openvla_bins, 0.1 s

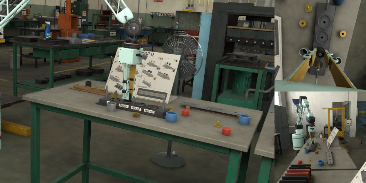R -48 13 1692, -8 97 23, -44 17 -88, 35. Base. Camera 481, 8 -97 -23

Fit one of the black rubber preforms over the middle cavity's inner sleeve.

128 130 128 128 128 128 39 128 128 128
